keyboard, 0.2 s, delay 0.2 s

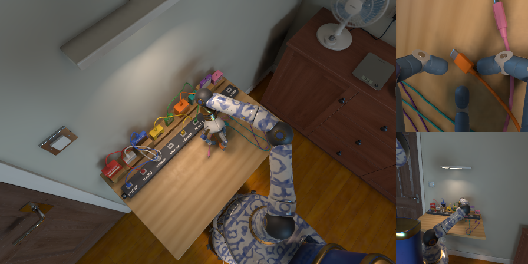R 108 1024 375, 32 81 -48, -45 58 68, 36, tips 0 -26 132, 23 14 132, -23 13 133. Base. Camera 1052, 0 92 39, 100 0 0

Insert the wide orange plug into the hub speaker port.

> f7 x13 thumb 0 2 0 index -1 -2 0 middle 3 -1 0
